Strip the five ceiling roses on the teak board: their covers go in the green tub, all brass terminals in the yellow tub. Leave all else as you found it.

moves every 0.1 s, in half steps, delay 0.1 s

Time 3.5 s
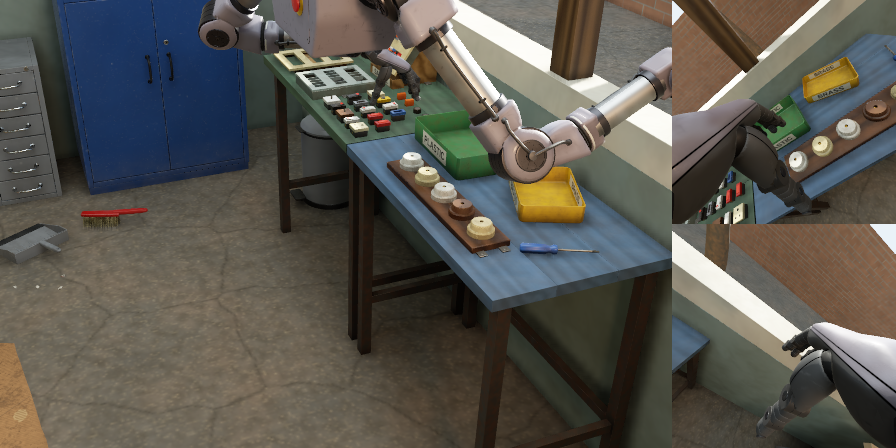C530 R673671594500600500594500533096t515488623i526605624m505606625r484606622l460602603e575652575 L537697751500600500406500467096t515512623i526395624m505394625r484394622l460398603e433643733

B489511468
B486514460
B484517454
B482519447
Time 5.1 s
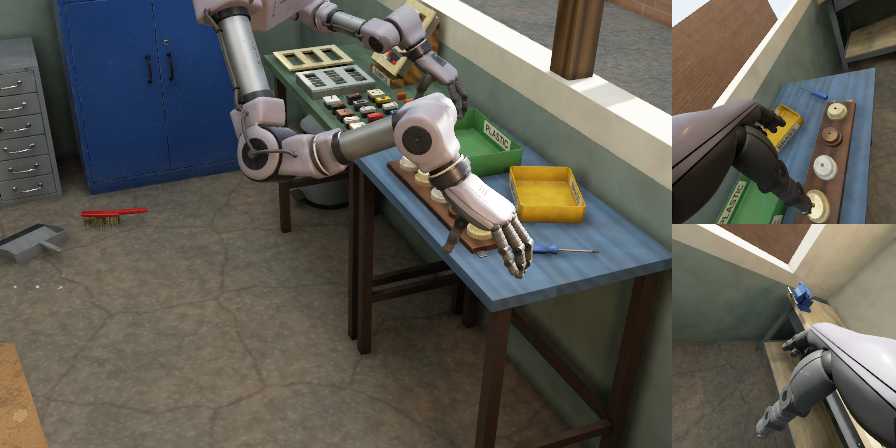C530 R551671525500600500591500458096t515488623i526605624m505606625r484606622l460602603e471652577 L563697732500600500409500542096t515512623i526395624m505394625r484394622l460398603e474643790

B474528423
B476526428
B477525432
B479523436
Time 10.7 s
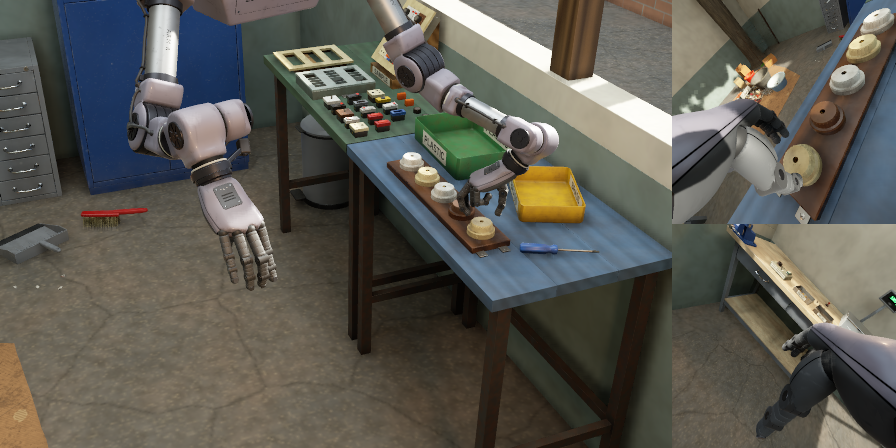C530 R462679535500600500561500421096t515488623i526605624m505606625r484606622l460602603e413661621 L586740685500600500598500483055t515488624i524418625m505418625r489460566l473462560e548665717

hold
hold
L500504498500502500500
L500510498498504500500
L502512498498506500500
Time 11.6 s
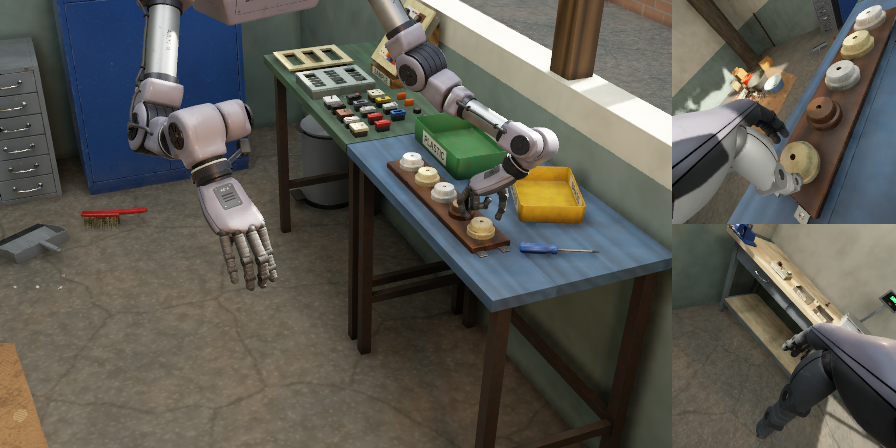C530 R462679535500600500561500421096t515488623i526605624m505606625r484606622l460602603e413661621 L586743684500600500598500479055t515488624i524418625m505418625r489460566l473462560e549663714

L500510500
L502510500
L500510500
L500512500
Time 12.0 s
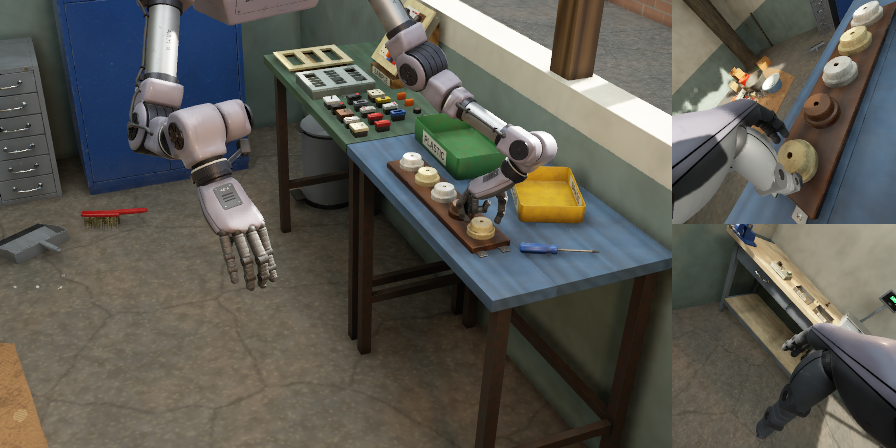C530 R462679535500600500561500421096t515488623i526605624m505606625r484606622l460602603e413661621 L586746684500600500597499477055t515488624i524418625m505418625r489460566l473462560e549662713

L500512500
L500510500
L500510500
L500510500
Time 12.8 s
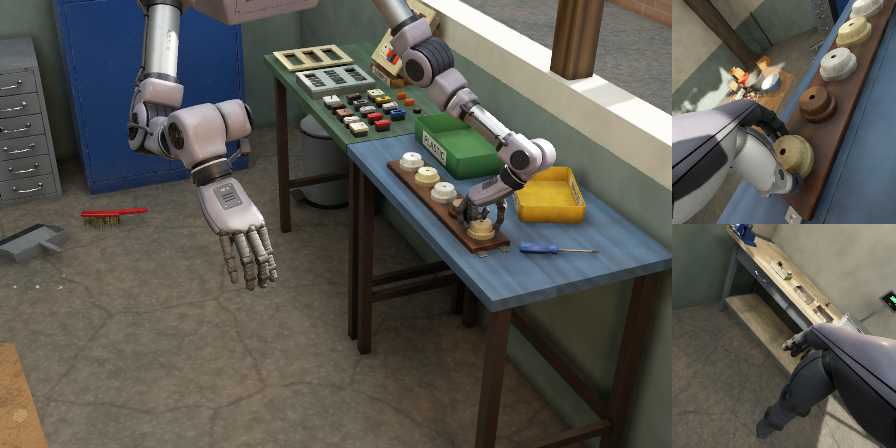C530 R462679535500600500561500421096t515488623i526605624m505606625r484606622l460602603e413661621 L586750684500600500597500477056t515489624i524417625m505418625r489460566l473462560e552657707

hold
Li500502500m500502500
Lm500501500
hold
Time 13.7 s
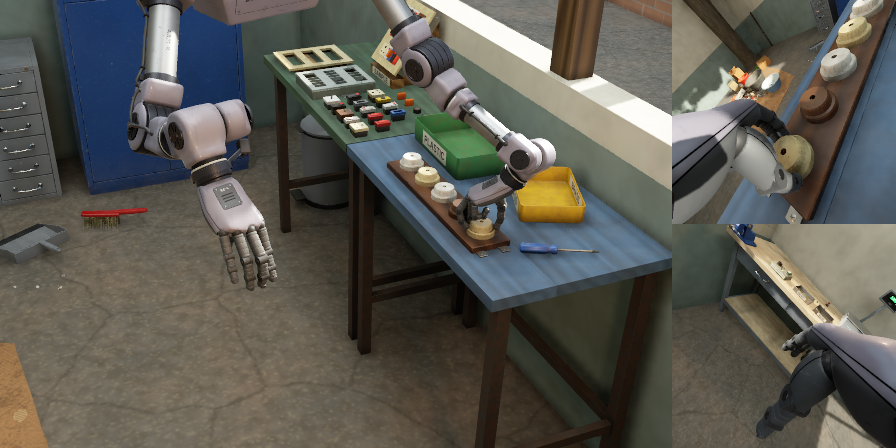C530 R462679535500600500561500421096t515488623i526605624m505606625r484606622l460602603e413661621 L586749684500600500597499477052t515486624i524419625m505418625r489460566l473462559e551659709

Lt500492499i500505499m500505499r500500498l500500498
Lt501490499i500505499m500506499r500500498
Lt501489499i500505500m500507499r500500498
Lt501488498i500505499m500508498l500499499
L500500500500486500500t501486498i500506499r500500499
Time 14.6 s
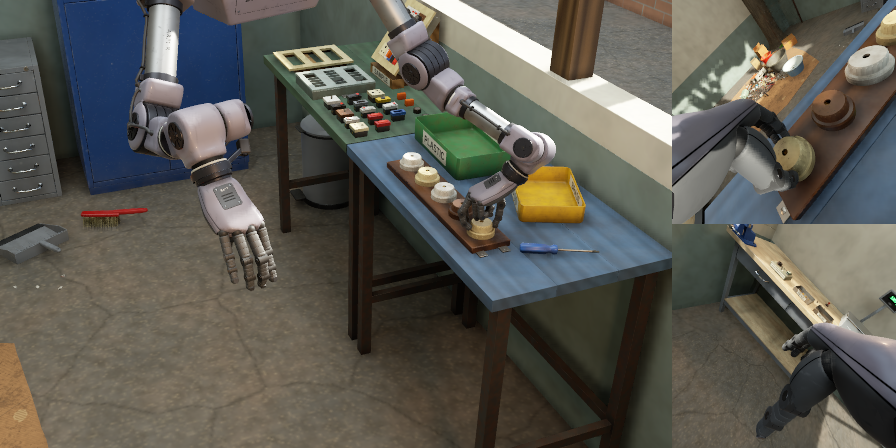C530 R462679535500600500561500421096t515488623i526605624m505606625r484606622l460602603e413661621 L586749684501600500599499514046t511483624i523423625m505420625r489459561l473461555e550665720

L500502502498386500500t507481496m500512497r500500499
L498502502498386500500t505479496i499510499r500500499l500500499
L498502502500386500500
L496502503500386500500t503477495i499511498m500513496r500500499
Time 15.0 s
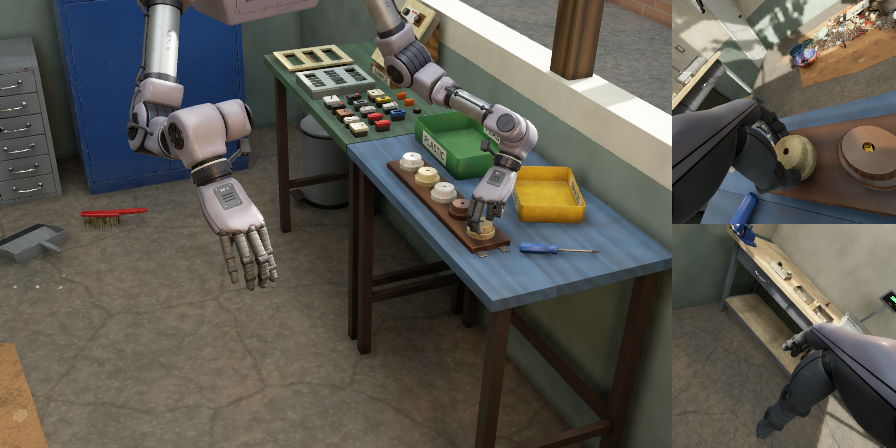C530 R463679535500600500561500421096t515488623i526605624m505606625r484606622l460602603e413661621 L587749684500600500557500582046t515483624i523423625m505421626r488459560l473461554e542672746

L496502501498386500500
L496502501498386498500t503475494i499512498m500514496r500500499l500499499
L496502499500390498500t504474493i499512498r500499499
L496502499500398500500t504473493i499513498m500515496r500499499
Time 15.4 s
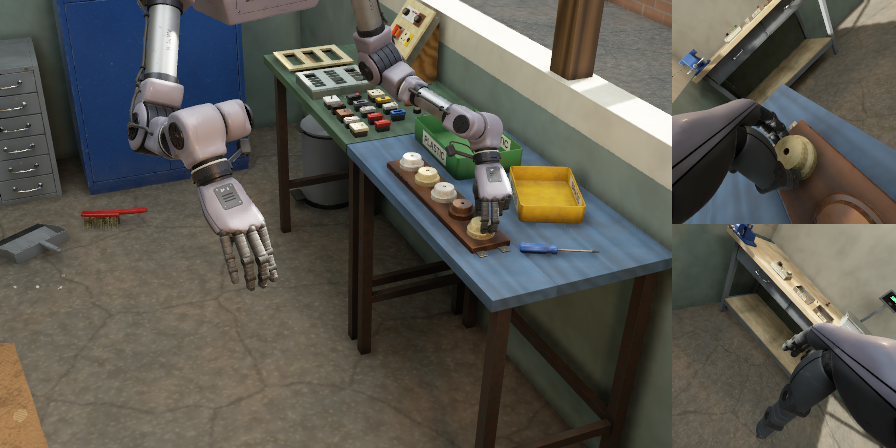C530 R463679535500600500561500421096t515488623i526605624m505606625r484606622l460602603e413661621 L587749685500600500476500597045t515483624i523423625m505421625r488459559l473461554e524677759

L497502496500398500500t504471493l500500499
L497502496502400500500i499514498m500516496r500500499
L497502494502400500500t504469492i499514498
L499502494502396500500t505468491i499515497m500516495r500500499
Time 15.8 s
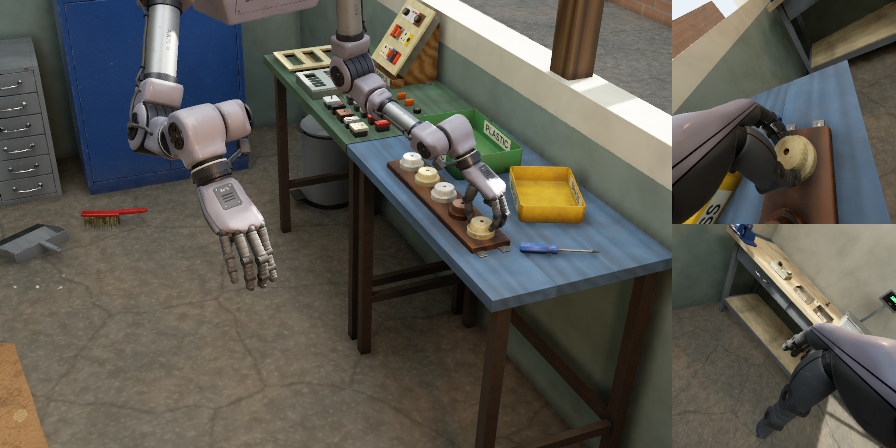C530 R462679535500600500561500421096t515488623i526605624m505606625r484606622l460602603e413661621 L586749685499600500416500555045t515483624i523423625m505422625r488458558l472461552e509680752

L499502494500392500500t505467490m500517494l500499499
L501502494500388500500t505465490i499515497r500499499
L501502494502390500500
L501502494502390502500
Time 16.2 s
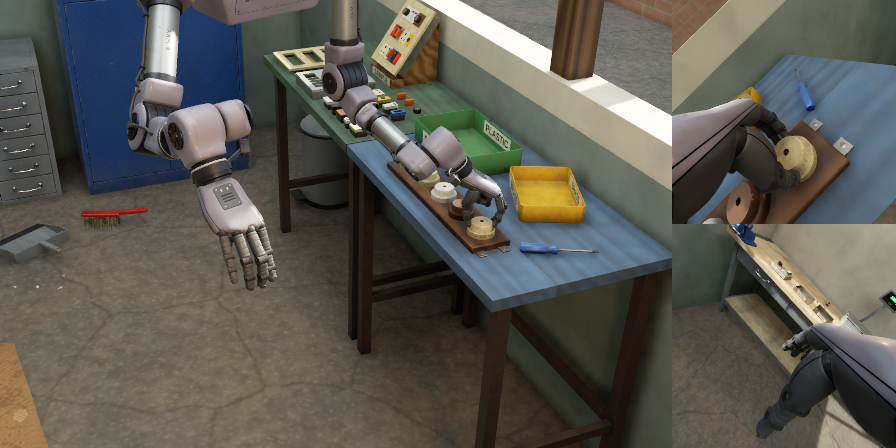C530 R462679535500600500561500421096t515488623i526605624m505606625r484606622l460602603e413661621 L586749685500600499403500478045t514483624i523424625m505422625r488458557l472460551e506680736

L503502495500388502500t508464489i499515497m500518494r500500499
L503502495500386502500
L504502497500388502500
L506502497500388500500
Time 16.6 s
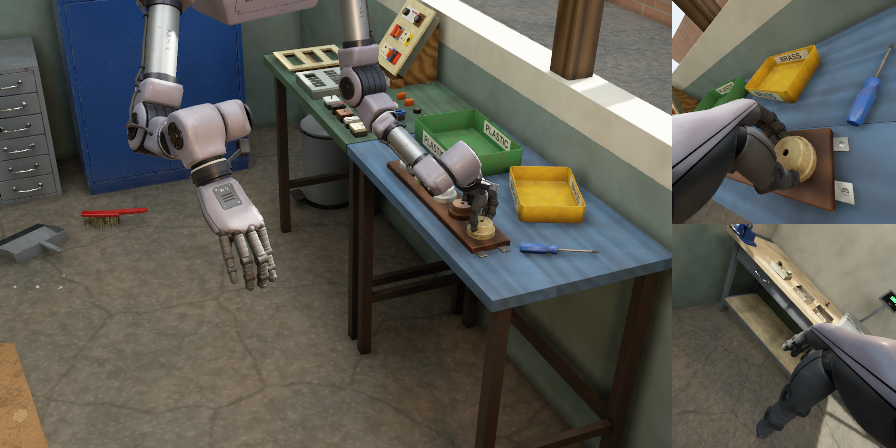C530 R462679535500600500561500421096t515488623i526605624m505606625r484606622l460602603e413661621 L585749685500600500451500413045t513483624i523424625m505422625r488457556l472460551e517675717

L506502497500418500500
L506502499500462502500
hold
hold
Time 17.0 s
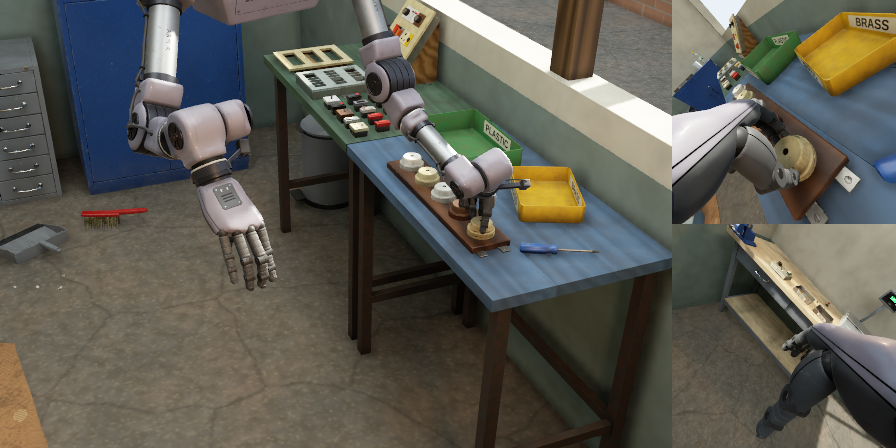C530 R462679535500600500561500421096t515488623i526605624m505606625r484606622l460602603e413661621 L585749684500600501507501400045t514482624i523423625m505421625r488457556l472460551e531668706

L502500500500500500500
Lt508466489i498517497
hold
hold
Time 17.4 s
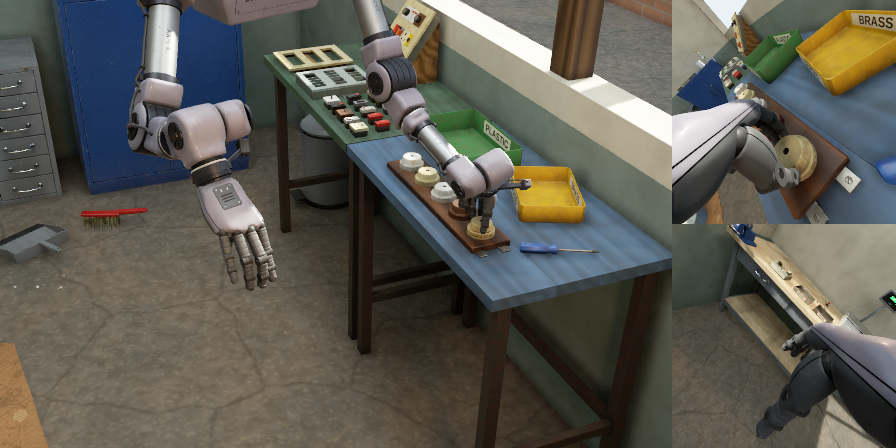C530 R462679535500600500561500421096t515488623i526605624m505606625r484606622l460602603e413661621 L585749684499600501508501400045t515482624i523423625m505421625r488457556l472460551e531668706

L504500501
L502500500
hold
hold
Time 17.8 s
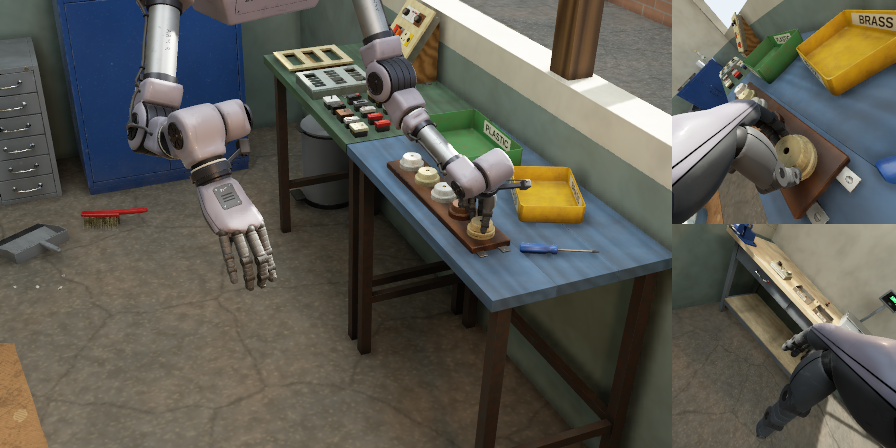C530 R462679535500600500561500421096t515488623i526605624m505606625r484606622l460602603e413661621 L585749684500600501508501400045t517481624i523422625m505421625r488457556l472460551e531668706

hold
L502500500
Lt504467490m500519494
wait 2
L504500501t502475494i499514498m500515496
L509502502498502498500t501491499i500505500m500505499
L509502502t501500500i500499500m500499500
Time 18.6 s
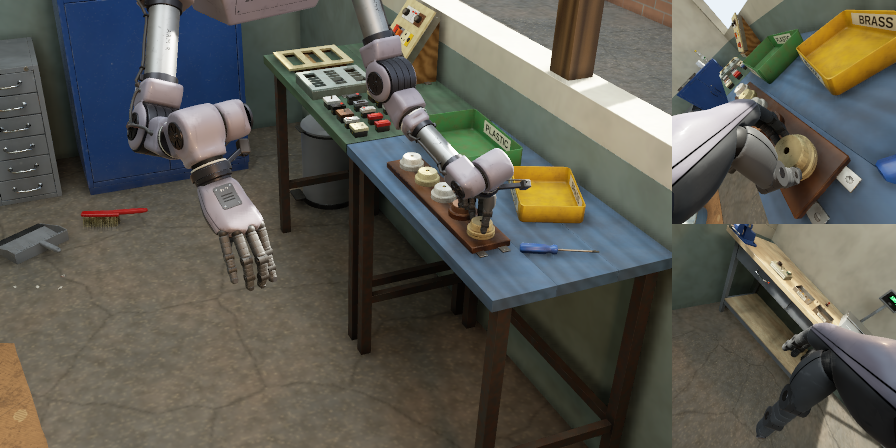C530 R462679535500600500561500421096t515488623i526605624m505606625r484606622l460602603e413661621 L585749684500600501507501400045t516482624i523422625m505421626r488457556l472460551e531668706

Lt502500500
L506500501500502500500t502500500i500499500m500499500
L502498502500510500500t501500500i500499500m500499500
L500500502498548500500t501502500i500497500m500496500
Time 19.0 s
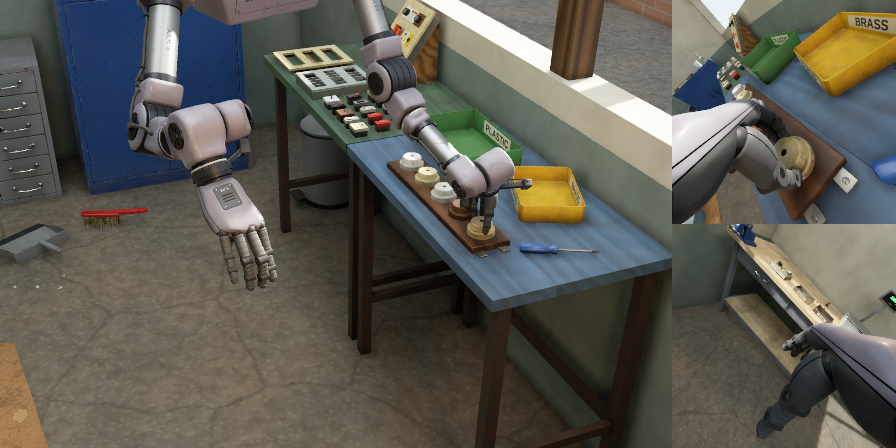C530 R463679535500600500561500421096t515488623i526605624m505606625r484606622l460602603e413661621 L586748684500600500504500400049t517484624i523421625m505419626r488457556l472460551e530668707

L498502500498588500500t500507500i501494500m500493500r500501503l500501502
L496502501500608500500t499508500i501494500r500501505l501502505
L498500500500614498500t498505500i500497500m500498500r500501505l501502506
L500500500500614498500t498501500i500501500m500501500r500501505
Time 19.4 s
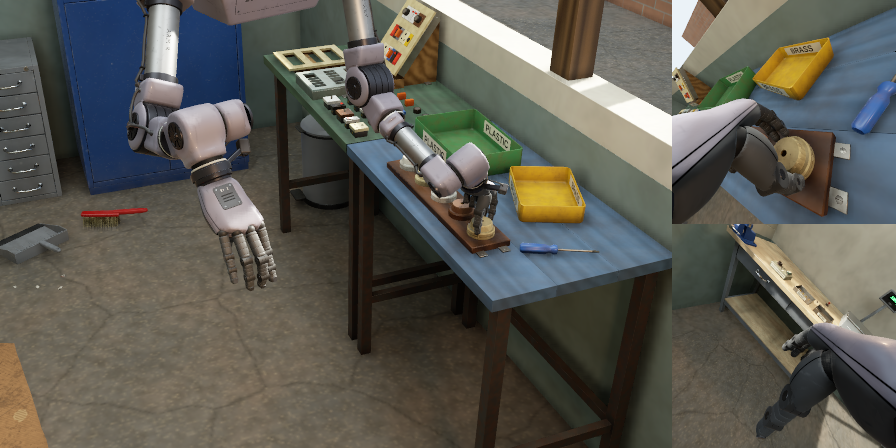C530 R462679535500600500561500421096t515488623i526605624m505606625r484606622l460602603e413661621 L586749684499600499445499417062t517491624i524415625m505413626r488458559l473462555e519675716

L498500500500612498500i500501500m500502500r500501505l500500503
L498500500500614498500r500501504l500500502
L498500502498614498500
L500498502498612498500
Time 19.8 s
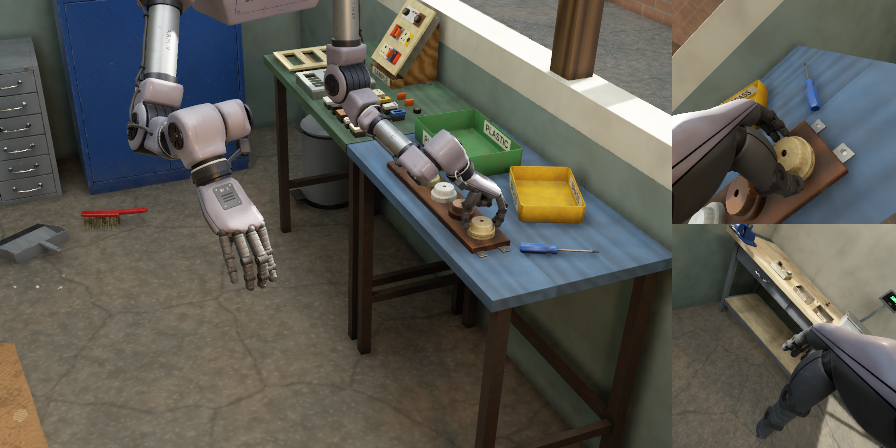C530 R462679535500600500561500421096t515488623i526605624m505606625r484606622l460602603e413661621 L586749684499600500400499496061t515491624i524416625m505415626r489460565l473462559e505680739

L502498500498610498500
L502498500498608498500r500500501
L502498500498606498500
L500498500498602500500
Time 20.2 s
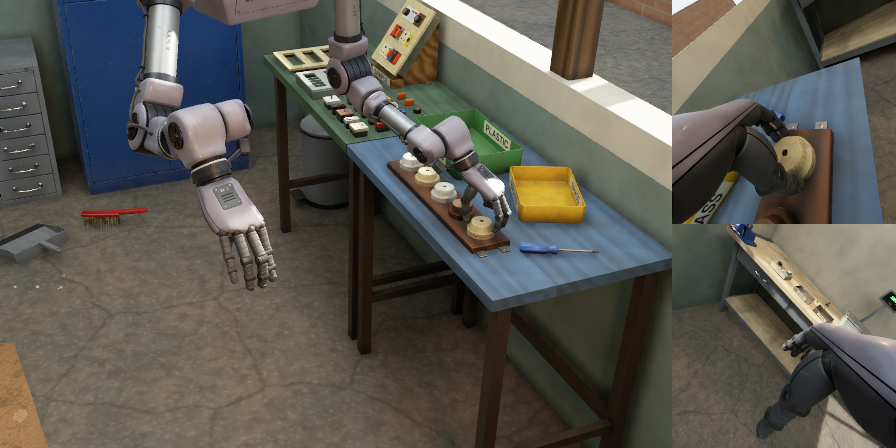C530 R462679535500600500561500421096t515488623i526605624m505606625r484606622l460602603e413661621 L586749684500600501421500561061t515491624i524416625m505415626r489460566l473462559e508680750

L500500498498602500500
L502498498498606500500
L502498500498608502500
L500496498498614502500
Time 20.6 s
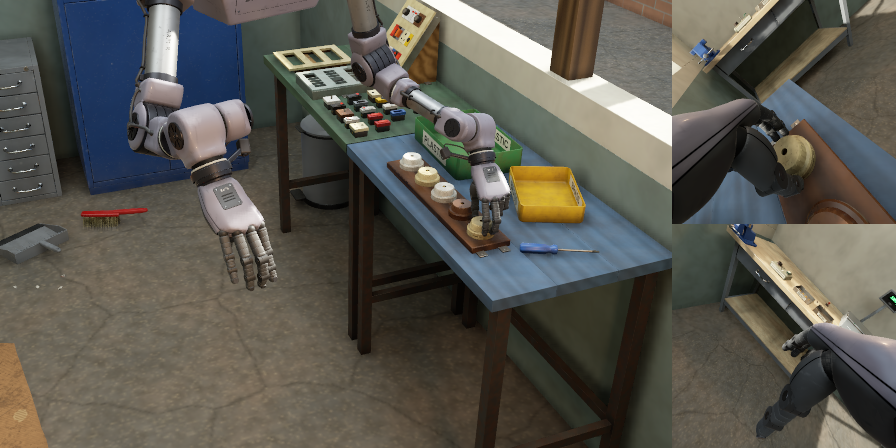C530 R462679535500600500561500421096t515488623i526605624m505606625r484606622l460602603e413661621 L586749685501600501485499599061t515491624i524416625m505415626r489460566l473462559e523677759

L500496498498616502500
L502498498498612502500
L502498498500610502500
L500498498500614502500
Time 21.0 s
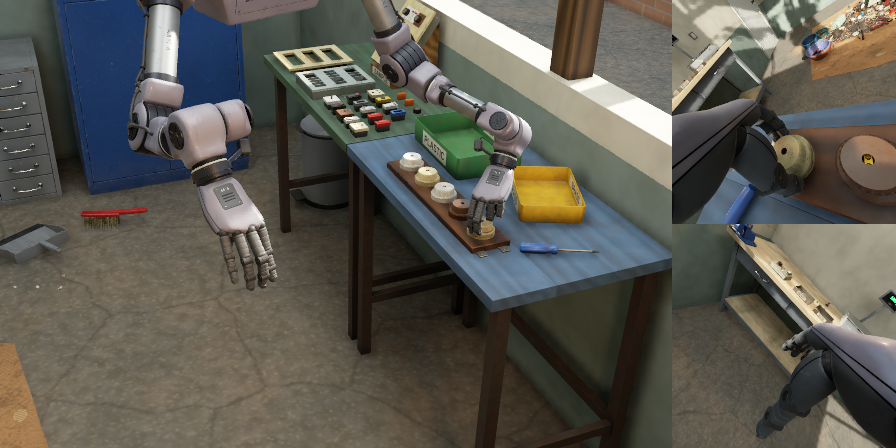C530 R462679535500600500561500421096t515488623i526605624m505606625r484606622l460602603e413661621 L586749685501600500563499578061t515491624i524416625m505415626r489460566l473462559e541673748

L497498496500616502500
L497496496502612502500
L498496498502612502500
L497496496502584502500
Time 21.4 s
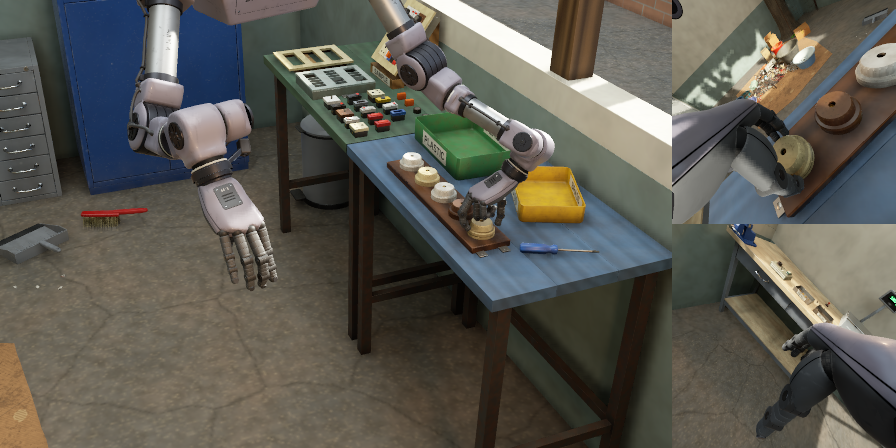C530 R462679535500600500561500421096t515488623i526605624m505606625r484606622l460602603e414661621 L586749685501600499600499505061t515491624i524416625m505415626r489460566l473462559e550665722

L498496498502540502500
hold
hold
hold
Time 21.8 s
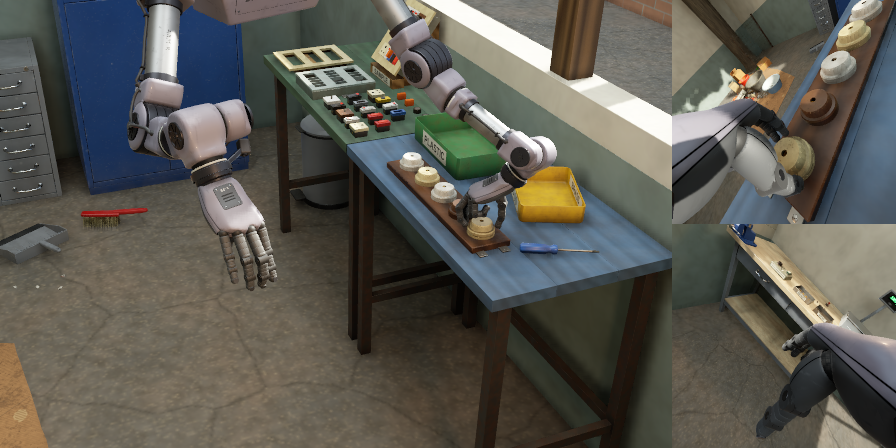C530 R462679535500600500561500421096t515488623i526605624m505606625r484606622l460602603e413661621 L586748685500600499597500477061t515491624i524416625m505415626r489460566l473462559e551660710

L500500498t500496500i500504500m500504500
Lt500495500i500505500m500505500
Lt500495500i500505500m500505500
Lt500496500i500505500m500506500
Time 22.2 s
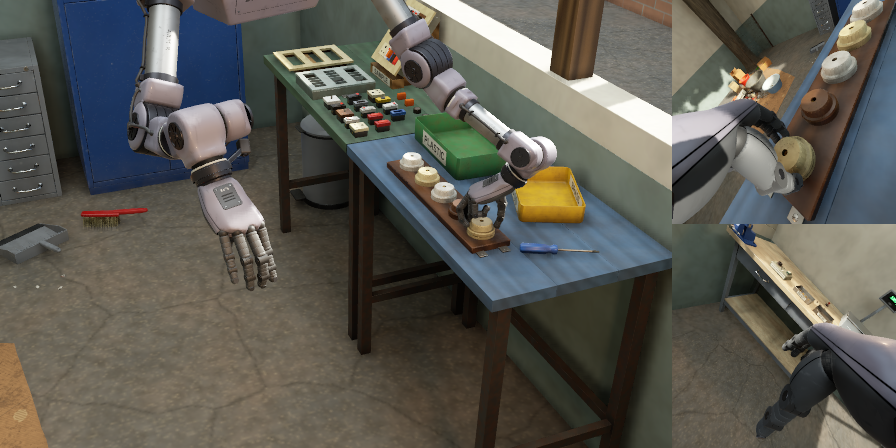C530 R462679535500600500561500421096t515488623i526605624m505606625r484606622l460602603e413661621 L586748684500600500597500477052t515487624i523420625m505420626r489460566l473462559e551659709

Lt500496500i500505500m500506500
Lt500496500i500501500m500501500
Lt500499500i500501500m500502499
Lt501491499i500505499m500506498r500500498l500500499
Lt501483497i499510498m500511497r500500497l500500497
Lt501479496i499511498m500513497r500500497
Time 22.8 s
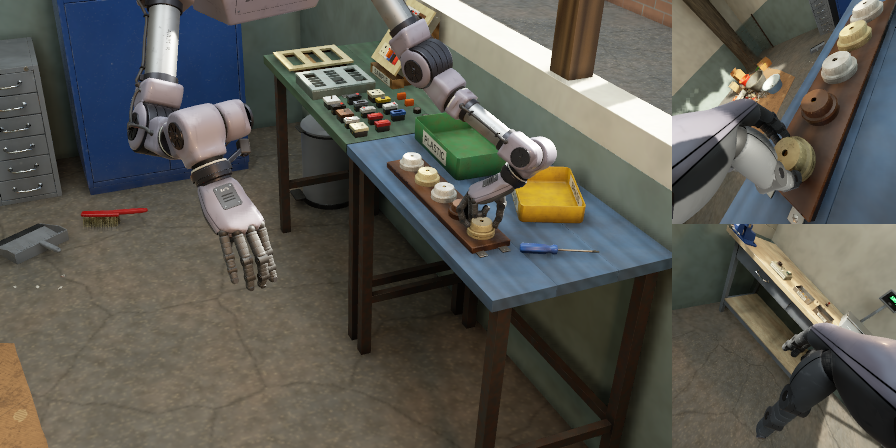C530 R462679535500600500561500421096t515488623i526605624m505606625r484606622l460602603e413661621 L586749684499600500597500477047t515484624i523422625m505421626r489460566l473462559e551659709

L502500500500472498500r500500497l500500498
L502500500500426498500t502479496i499511499m500514497r500500497l500500498
L502500500500396500500i499513498m500511497r500500497l500500498
L502502500500390500500r500500497l500500498
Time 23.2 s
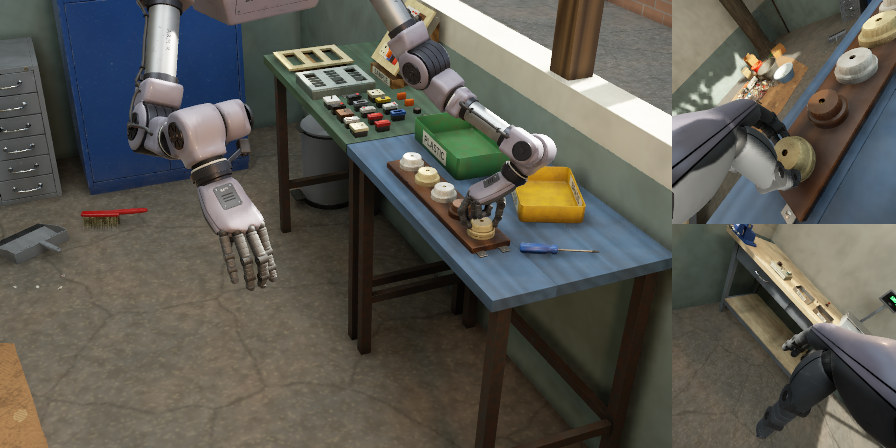C530 R462679535500600500561500421096t515488623i526605624m505606625r484606622l460602603e413661621 L586749684500600500600500503044t515483624i523423625m505424625r489460562l473462556e550664717

L502502500498388500500
L502502500498386500500t501479496m500510498r500499497l500499498
L502502500500388500500
L500502500500388498500
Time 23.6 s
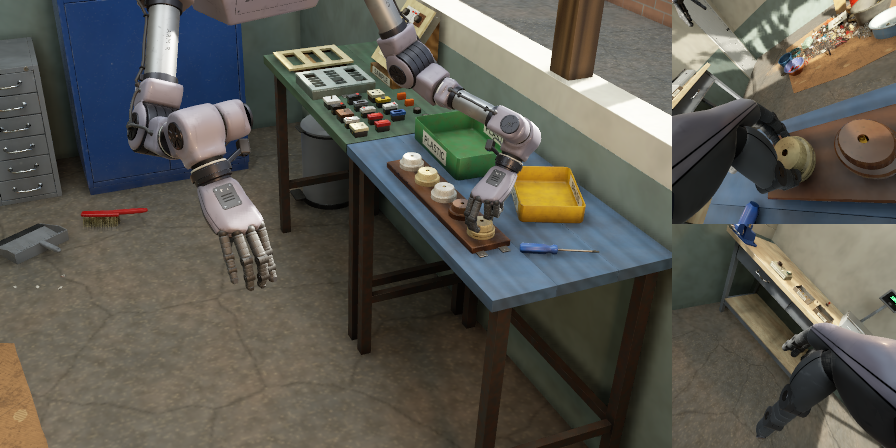C530 R462679535500600500561500421096t515488623i526605624m505606625r484606622l460602603e413661621 L586748684500600500566500575044t515483624i523423625m505424625r488459558l473462553e544672743

L500502500498386498500t501478495r500499499l500499498
L500502502498386498500
L502502500500388498500
L502502500500394498500
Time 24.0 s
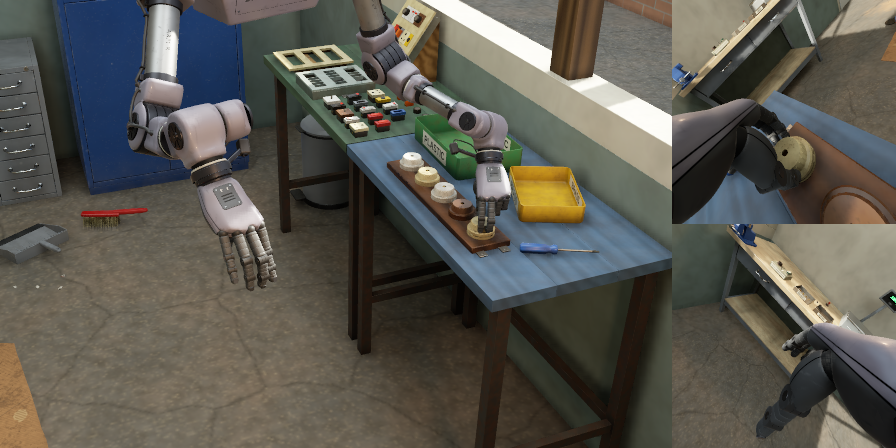C530 R462679535500600500561500421096t515488623i526605624m505606625r484606622l460602603e413661621 L586748684499600500488500599044t515483624i523424625m505424625r488458556l472460551e527676759

L502502500500396498500
L500502500502398500500
L500502500502398500500
L500502500502394500500
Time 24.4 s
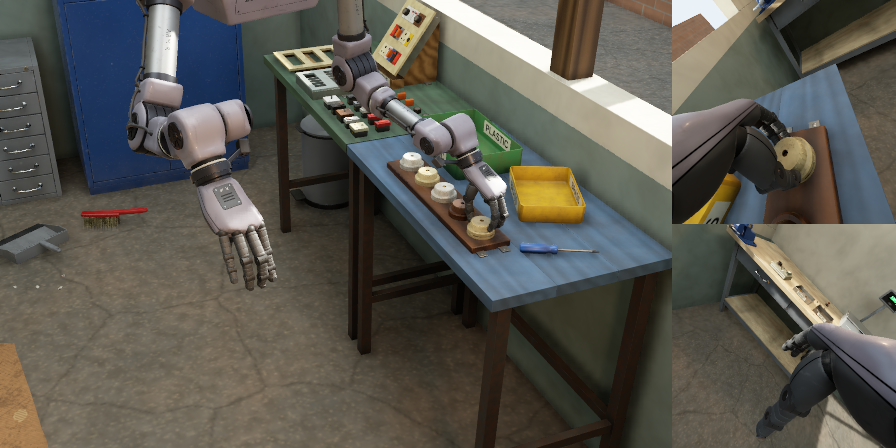C530 R462679535500600500561500421096t515488623i526605624m505606625r484606622l460602603e413661621 L586748684499600499422500562044t515483624i523424625m505424625r488458556l472460551e510679753

L500502500502388500500
L500502500502384500500
L500502500502388500500
L500502500502386500500
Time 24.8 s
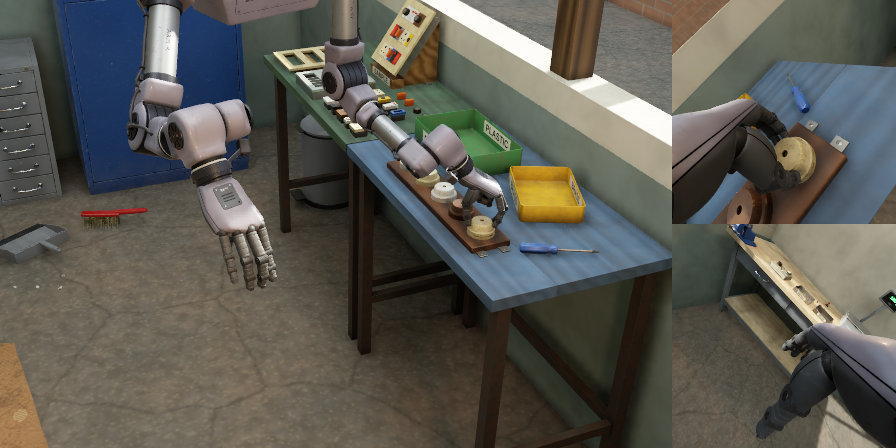C530 R462679535500600500561500421096t515488623i526605624m505606625r484606622l460602603e413661621 L586748684500600499401499487044t514484624i523424625m505425625r488458556l472460551e505680738

L500502500502388502500
L500502498500386502500
L500502498500388502500
L500504498500386502500t505477495i499511498r500499499l500499500
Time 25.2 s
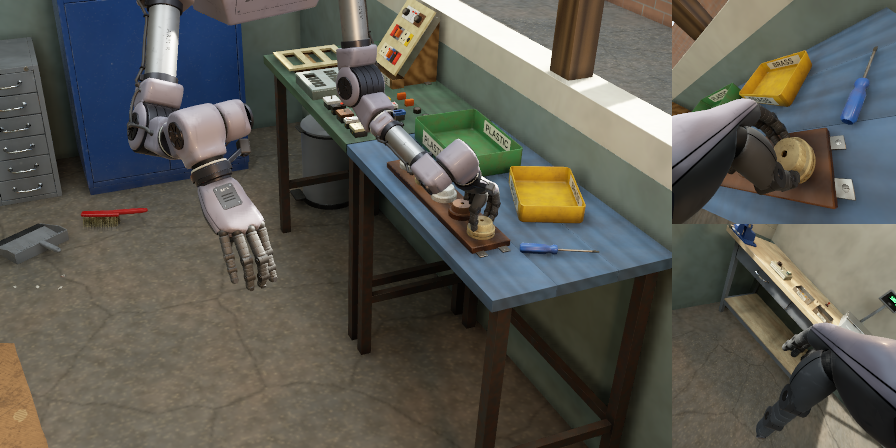C530 R462679535500600500561500421096t515488623i526605624m505606625r484606622l460602603e413661621 L586748684501600499443499418044t513484624i523425625m505424625r488458556l472460551e516676719

L500500498500402502500
L498494498500444502500
L500490500500482502500
L500492500
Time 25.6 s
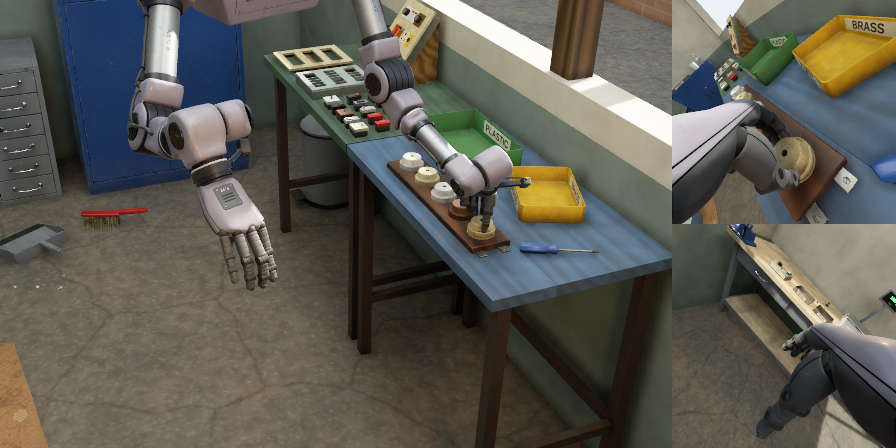C530 R463679535500600500561500421096t515488623i526605624m505606625r484606622l460602603e413661621 L586748684501600500506500400044t514483624i523424625m505424625r488457555l472459551e530669707

hold
hold
L500484500
L500468500
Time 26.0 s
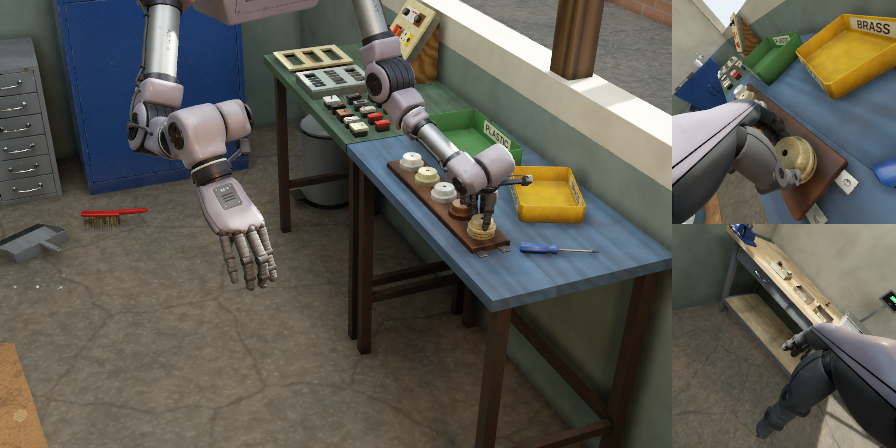C530 R462679535500600500561500421096t515488623i526605624m505606625r484606622l460602603e413661621 L586747684500600500507500400044t515483624i523424625m505424625r488457555l472459551e530669707

L501450504500506500500
L502444512500514500500
L511448545500522500500
L518464582502524502500
